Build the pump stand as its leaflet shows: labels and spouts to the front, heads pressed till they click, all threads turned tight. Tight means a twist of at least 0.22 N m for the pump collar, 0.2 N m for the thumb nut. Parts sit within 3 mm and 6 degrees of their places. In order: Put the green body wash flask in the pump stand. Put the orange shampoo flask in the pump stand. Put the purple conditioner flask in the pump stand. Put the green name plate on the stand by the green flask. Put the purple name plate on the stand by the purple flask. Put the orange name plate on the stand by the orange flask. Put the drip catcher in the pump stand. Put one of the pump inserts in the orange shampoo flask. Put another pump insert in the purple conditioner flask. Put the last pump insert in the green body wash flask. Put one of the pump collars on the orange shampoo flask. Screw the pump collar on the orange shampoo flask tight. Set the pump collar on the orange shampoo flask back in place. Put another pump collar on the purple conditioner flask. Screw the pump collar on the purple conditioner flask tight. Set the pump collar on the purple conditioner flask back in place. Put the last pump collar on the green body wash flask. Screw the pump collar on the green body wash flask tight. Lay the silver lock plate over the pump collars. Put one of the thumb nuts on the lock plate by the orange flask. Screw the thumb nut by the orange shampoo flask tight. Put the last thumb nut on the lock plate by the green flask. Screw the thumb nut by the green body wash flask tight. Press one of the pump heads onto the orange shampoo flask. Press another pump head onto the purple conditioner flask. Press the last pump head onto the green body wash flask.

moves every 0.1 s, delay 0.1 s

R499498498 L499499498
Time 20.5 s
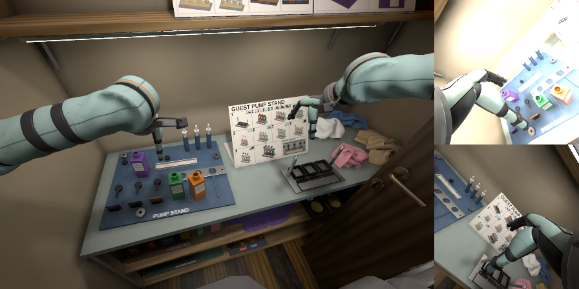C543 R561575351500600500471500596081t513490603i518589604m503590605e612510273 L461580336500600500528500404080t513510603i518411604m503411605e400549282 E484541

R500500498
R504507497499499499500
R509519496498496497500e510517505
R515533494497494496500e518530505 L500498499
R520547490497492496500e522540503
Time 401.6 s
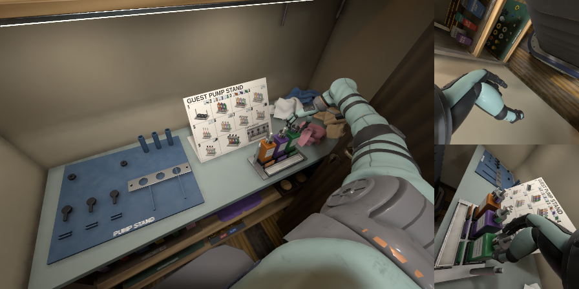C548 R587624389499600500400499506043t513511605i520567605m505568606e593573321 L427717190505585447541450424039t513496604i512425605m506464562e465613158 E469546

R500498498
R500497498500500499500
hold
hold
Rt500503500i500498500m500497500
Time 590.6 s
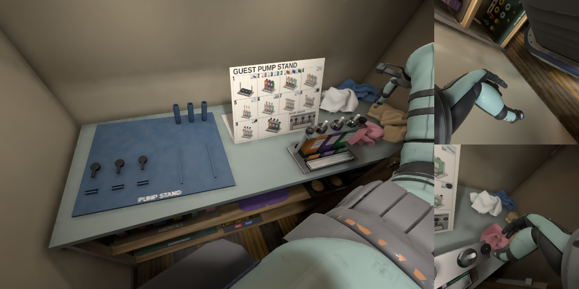C551 R638579370499600500566500575033t512516604i520562605m505562605e613577292 L431716183505585447541450424039t513496604i512425605m506464562e466610153 E469546

R457478494500489500500
R450493493500487500500
R446504492499486500500
R445510491499486501500
R445513491499486501500
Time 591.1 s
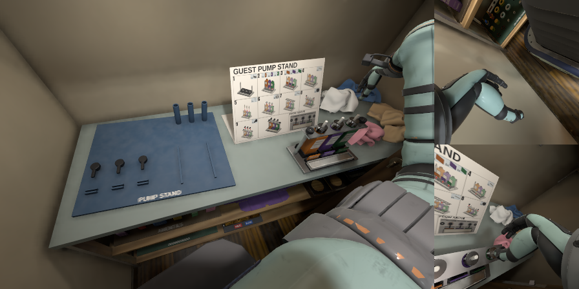C551 R612576366501600501546499589033t512517604i520562605m505562605e614579290 L431716183505585447541450424039t513496604i512425605m506464562e466610153 E469546

R445513492499485501500e497510498
R445513492499485502500e495510501
R445513492500486502500e495508502
R445513491500486501500e495506504
R445513491499486501500e494505507
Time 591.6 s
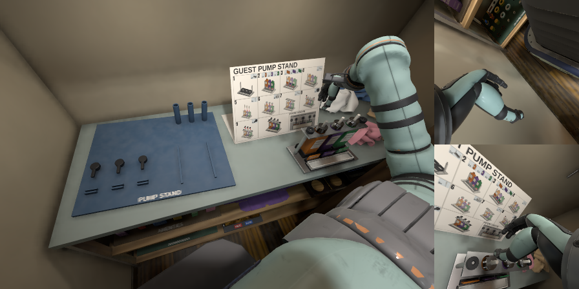C551 R582583361501600501521499598033t512516604i520562605m505562605e612582290 L432716183505585447541450424039t513496604i512425605m506464562e467610152 E469546

R445513492499485501500e492505510
R445513492500485502500e490505512
R444513491500486502500e489506515
R444512491500486501500e486505518
R445512491499485501500e483506520
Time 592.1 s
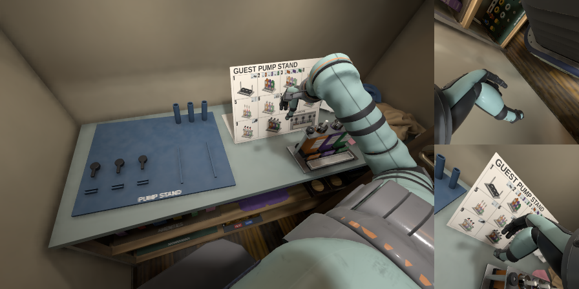C551 R553590357501600500495500600033t512516604i520562605m505562605e607584298 L432715183505585447541450424039t513496604i512425605m506464562e467610152 E469546

R445512491499485501500e479508521
R445513491500486501500e476511522
R445512491500486502500e472512521
R444512491500485502500e468515520
R444512491500485501500e464516519
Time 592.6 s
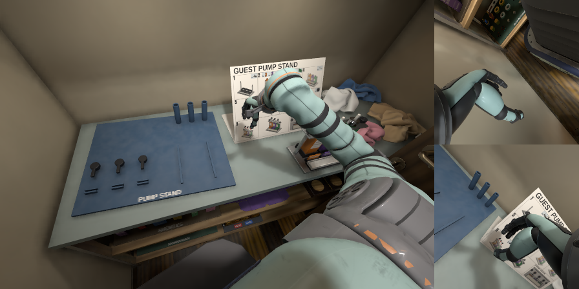C551 R524597352500600500469500595033t512516604i520562605m505562605e593589310 L432716183505585447541450424039t513496604i512425605m506464562e467610152 E469546

R445512491500486501500e461517516
R445512491500486501500e459517513
R444512490500485501500e458517510
R444512490500485502500e458516508
R445512491500486501500e459513506
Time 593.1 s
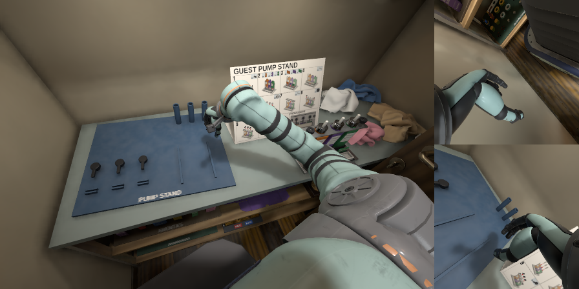C551 R495605348501600500446500584033t512516604i520562605m505562605e571597317 L432716183505585447541450424039t513496604i512425605m506464562e467610152 E469546

R445512491500486501500e459511504
R445512490500485501500
R445513489500485501500
R445512490500486502500
R446512491500486502500
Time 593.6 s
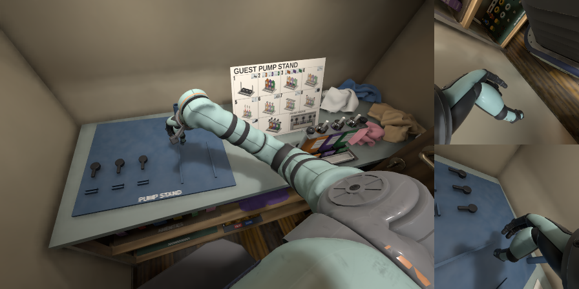C551 R466612344501600499426501567033t512516604i520562605m505562605e549600319 L432716183505585447541450424039t513496604i512425605m506464562e467610152 E469546

R447512490501485501500
R449511490501486501500
R454509491500488502500
R466506493500491502500
R478504495501494501500
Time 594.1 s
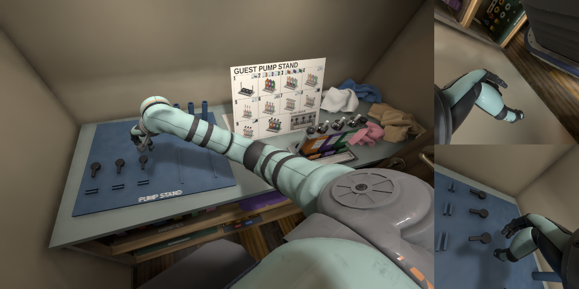C551 R441618340500600499413501549033t512516604i520562605m505562605e531597319 L432716183505585447541450424039t513496604i512425605m506464562e467610152 E469546

R488501497501496501500
R494500498
hold
hold
hold
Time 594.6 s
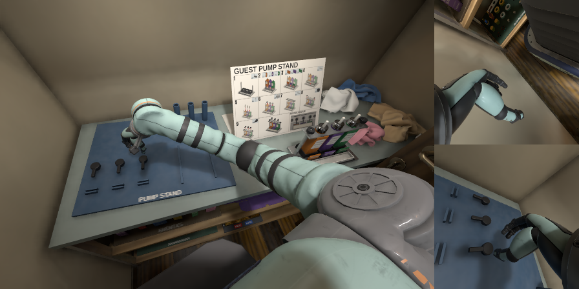C551 R437619339500600500411500545033t512516604i520562605m505562605e528597318 L432716183505585447541450424039t513496604i512425605m506464562e467610152 E469546

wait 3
R503498498
hold
R502498499
hold
hold
R501507499t501498500i500502500m500502500
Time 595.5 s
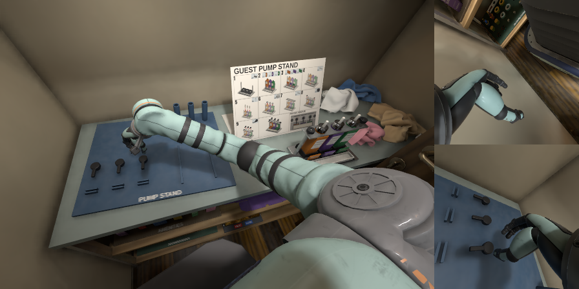C551 R438619339500600500411500545033t512516604i520562605m505562605e529597318 L432716183505585447541450424039t513496604i512425605m506464562e467610152 E469546

R501516499t501496500i500505500m500504500
R501520499m500504500
R501521499
R501520500
R501515500500501500500
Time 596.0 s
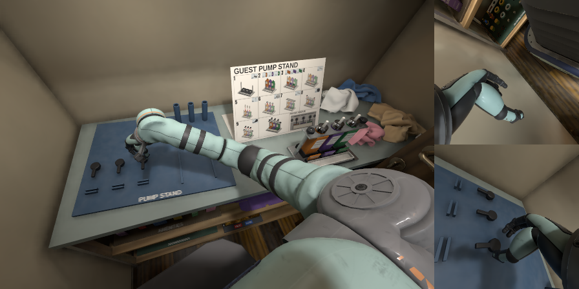C551 R438629339500600500411500545041t513513604i520566605m505566605e530601315 L432716183505585447541450424039t513496604i512425605m506464562e467610152 E469546

R501508499
R501503499
hold
hold
hold
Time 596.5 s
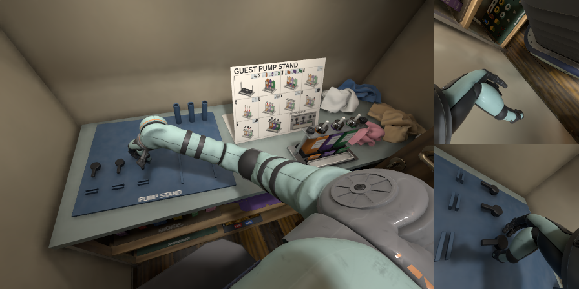C551 R438633339500600500411500546041t513513604i520567605m505567605e530602315 L432716183505585447541450424039t513496604i512425605m506464562e467610152 E469546

Rt500505500i500495500m500495500
hold
Rt500505500i500495500m500495500
Rt500504500i500496500m500495500
Ri500496500m500495500
Rt500503500i500496500m500495500
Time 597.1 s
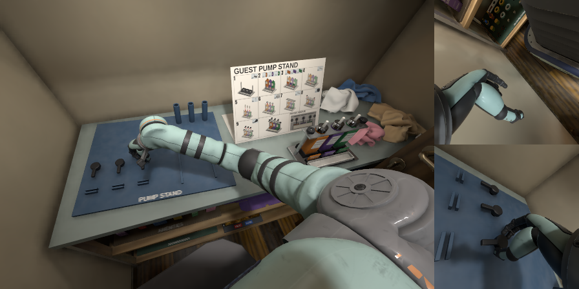C551 R438633339500600500411500546028t513519604i520559605m505559605e530602315 L432716183505585447541450424039t513496604i512425605m506464562e467610152 E469546

Rt500503500i500496500m500495500
Rt500499500i500496500m500501500
Rt500509498i499496499m500495498
R501499499t501521494i498492498m499490496
Rt502522494i498491498m499489496
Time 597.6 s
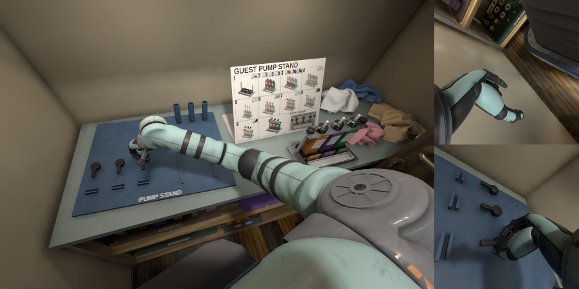C551 R438633339500600500411500546023t513521604i520557605m505557605e530602315 L432716183505585447541450424039t513496604i512425605m506464562e467610152 E469546

Rt502519494m500490496
Rt502519494i499490497m500489496
hold
R501497500t501519494
R501493500
